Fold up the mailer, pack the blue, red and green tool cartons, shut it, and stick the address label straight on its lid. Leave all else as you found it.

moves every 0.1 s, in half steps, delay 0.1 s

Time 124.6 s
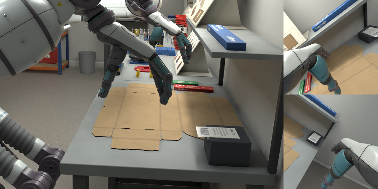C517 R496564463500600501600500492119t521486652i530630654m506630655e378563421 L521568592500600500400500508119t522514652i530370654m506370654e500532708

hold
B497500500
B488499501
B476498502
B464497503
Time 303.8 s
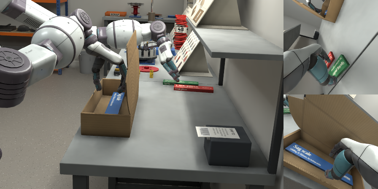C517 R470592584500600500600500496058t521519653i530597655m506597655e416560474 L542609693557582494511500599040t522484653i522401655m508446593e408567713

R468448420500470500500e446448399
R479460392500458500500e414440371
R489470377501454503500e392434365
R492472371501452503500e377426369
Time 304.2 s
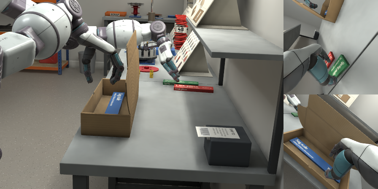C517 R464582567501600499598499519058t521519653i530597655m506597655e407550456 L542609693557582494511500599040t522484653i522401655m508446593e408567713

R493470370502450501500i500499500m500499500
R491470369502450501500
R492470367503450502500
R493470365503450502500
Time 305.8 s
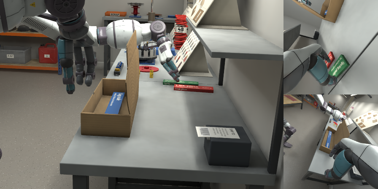C517 R460563480501600500522499598056t522520653i530596655m506596655e352518419 L542609693557582494511500599040t522484653i522401655m508446593e408567713

L503504499
L506508499
L507510500
R500500500 L507510500
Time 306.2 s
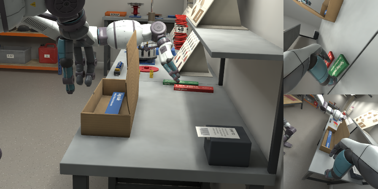C517 R460563480500600500522500598056t522520653i530596655m506596655e352518419 L542610693557582494511500599041t522484653i522400655m508446593e409567712

L506510499
L506510499
L507508500
L507510500500502500500
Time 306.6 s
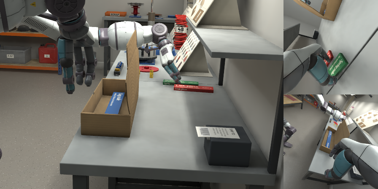C517 R460563480500600500522500598056t522520653i530596655m506596655e352518419 L544612693557582494511500599041t522484653i522400655m508446593e410567711

L507510500
L506512499
L508510498
L508510498
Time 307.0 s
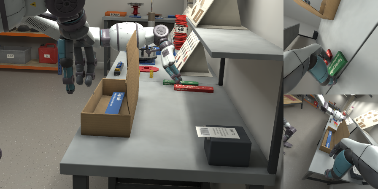C517 R460563480500600500522500598056t522520653i530596655m506596655e352518419 L545615693557582493512500599040t522484653i522400655m508446593e412566709

L508510498
L507512500
L499500502
L497500501i500499500
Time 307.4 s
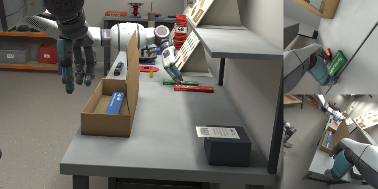C517 R459563480500600500522500598056t522520653i530596655m506596655e352518419 L546615693557582493512500599041t521484653i521400654m508446593e413566707

hold
hold
hold
hold
hold
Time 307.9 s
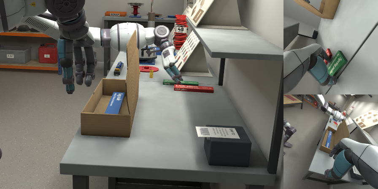C517 R460563480500600500522500598056t522520653i530596655m506596655e352518419 L546615693557582493512500599041t521484653i521400654m508446593e413566708

L499498502t501498500i500501500
Lt500495500i500505500
Lt500492500i500509500
Lt500490500i501511500
Lt500499500i501511500
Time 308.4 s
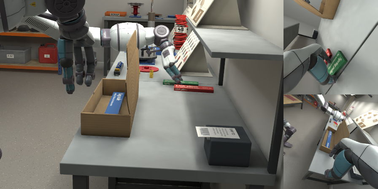C517 R460563480500600500522500598056t522520653i530596655m506596655e352518419 L546615693557582493512500599030t521477653i522408655m508446593e413566708

Lt500504500i501507500
Lt501494499i501506499m500500499
Lt501482497i501510497m500501496
Lt502475495i502516496
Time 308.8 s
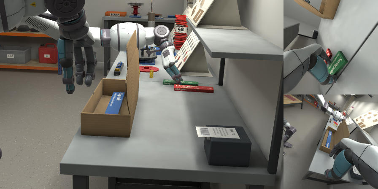C517 R460563480500600500522500598056t522520653i530596655m506596655e352518419 L546615693557582493512500599029t522479653i523412655m508446592e413566708

Lt501478496m500500496
Lt501478496i503520496m500500496
Lm500500496
L500496500i503521495m500500496
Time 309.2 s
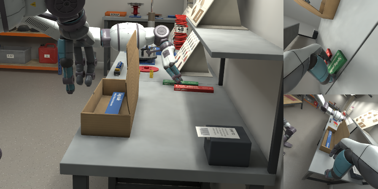C517 R460563480500600500522500598056t522520653i530596655m506596655e352518419 L546615693557582493512500599026t522475653i522411655m508446587e413566708

L500480500
L500466500m500500496
L500470500
Lm500499497
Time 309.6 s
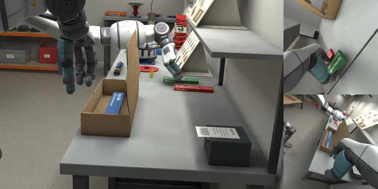C517 R460563480500600500522500598056t522520653i530596655m506596655e352518419 L546610693557582493512500599026t521475653i522411655m508446581e413565709

hold
Lt502479496m500499498
L496496500500498500500
L471478498500490500500
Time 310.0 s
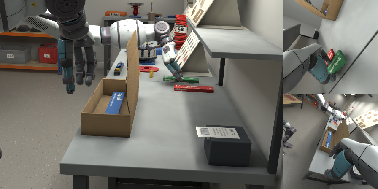C517 R460563480500600500522500598056t522520653i530596655m506596655e352518419 L546610693557582493512500599027t522475653i522411655m508445579e413565709

L442460494498482499500
L417452490499476497500
L405454482498472499500
L398462471497470498500
